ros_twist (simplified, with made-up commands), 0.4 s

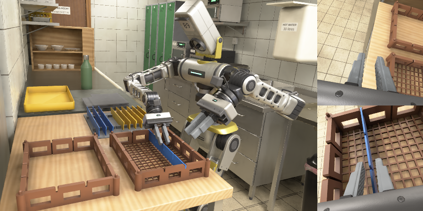R 456 189 73, 19 74 -64, 97 -24 0, 20. L 573 447 227, 75 -16 -64, -21 -98 0, 20. Base. Camera 1075 920 497, -60 -75 -28, -79 61 6

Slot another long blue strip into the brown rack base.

right_twist: {linear: {x: 0.015, y: -0.202, z: 0.067}, angular: {x: 0.00, y: 0.00, z: 0.00}}
right_gripper: {position: 0.020}
left_twist: {linear: {x: 0.000, y: 0.000, z: 0.000}, angular: {x: 0.00, y: 0.00, z: 0.00}}
left_gripper: {position: 0.020}
cmd_vel: {linear: {x: 0.000, y: 0.000}, angular: {z: 0.000}}
